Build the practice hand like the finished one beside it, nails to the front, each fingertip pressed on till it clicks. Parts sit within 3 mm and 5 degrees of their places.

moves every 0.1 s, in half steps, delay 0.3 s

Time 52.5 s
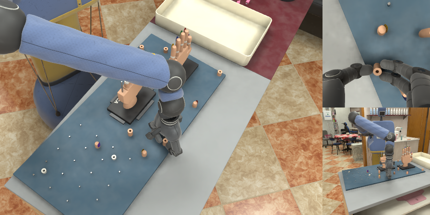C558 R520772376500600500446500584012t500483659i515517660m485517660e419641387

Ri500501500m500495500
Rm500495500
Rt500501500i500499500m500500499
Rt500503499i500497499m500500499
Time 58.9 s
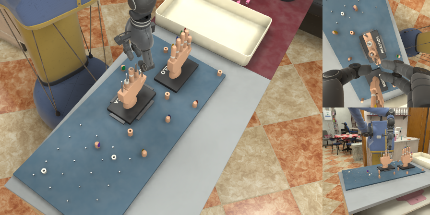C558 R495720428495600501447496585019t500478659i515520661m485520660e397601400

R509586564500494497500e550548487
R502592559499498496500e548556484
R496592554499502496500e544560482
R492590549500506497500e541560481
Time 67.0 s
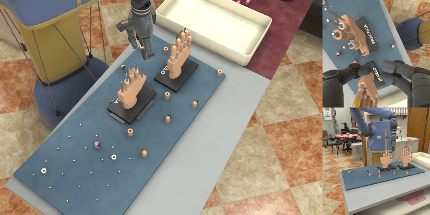C558 R496729448500600499456501590020t500478658i515521660m485521660e406604401

R500568583502502499500e568544511
R501568580e568546513
R501564577e568546516
R502560572e565546519
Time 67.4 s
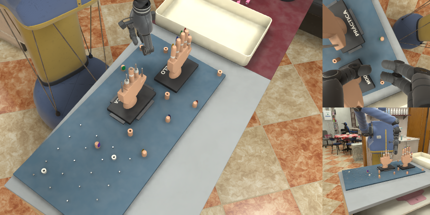C558 R496744465500600499457501590020t500478658i515521660m485521660e421612403

R501544554502502499500e547534515
R498528537e529526508
R499512518
hold
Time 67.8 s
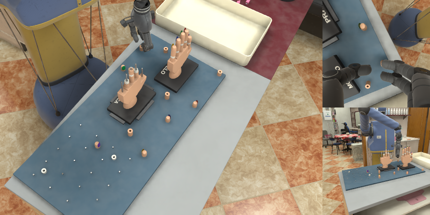C558 R496760483500600499458500591020t500478658i515521660m485521660e439623410

hold
hold
R501510502
R500524500498498501500
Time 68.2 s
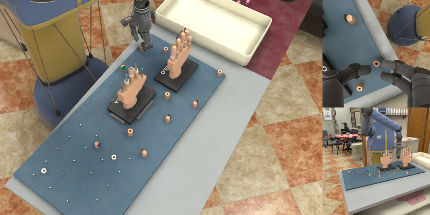C558 R496763486500600500459500591020t500478658i515521660m485521660e441624410

R500534500
R503534500500500500500
R501528502
R500520503t500504500i500496500m500496500
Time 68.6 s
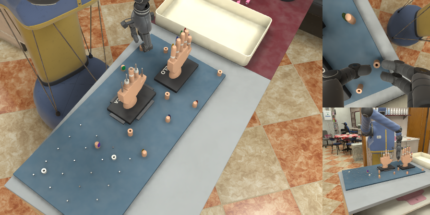C558 R496766486500600500458500591020t500478658i515521660m485521660e442626410

R500510503t500505500i500495500m500495500
R500504503i500495500m500495500
Rt500503501i500495500m500495500
Rt500503501i500495500m500495500
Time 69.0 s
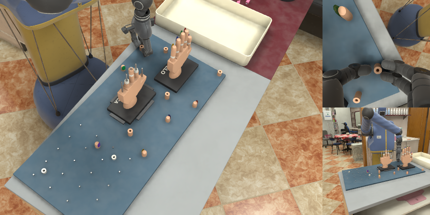C558 R496772486500600500458500591019t500479658i515520660m485520660e444631409

Rt500503500i500495500m500495500
Rt500499499i500500499m500500499
Rt500501498i500499499m500499499
Rt500502498i500498498
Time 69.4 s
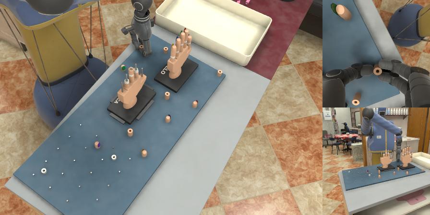C558 R496773486500600500458500591008t500483659i515514660m485514660e445632409

R500496503t500503499m500498499
R501482502
R500462497e482472499
R497440480500498500500i500497499e460454493
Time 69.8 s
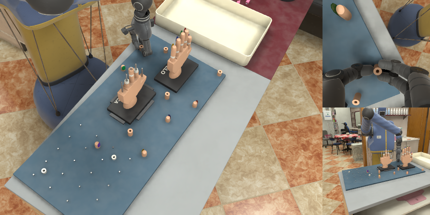C558 R496773486500600500458500591007t500484658i515514660m485513660e445632409

R497426460500496500500
R496422442500496500500
R496424435500496503500
R497424430500496503500
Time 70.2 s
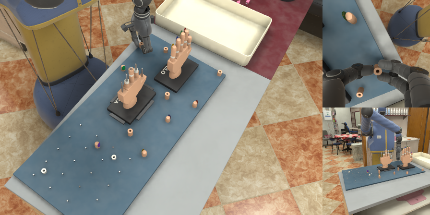C558 R496765484500600500457500591006t500484658i515513660m485513660e440626409

R497426430498494501500e425456481
R495428428498494501500e427456487
R495430428498494501500e432462489
R496428425e433466491
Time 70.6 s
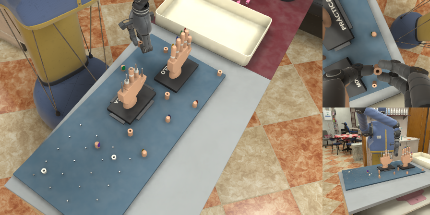C558 R495747467500600500454500589006t500484658i515513660m485513660e420613402

R494428426498496501500e435468494
R494430426498496501500e439470496
R493434425498496501500e443472498
R493440425e449476499
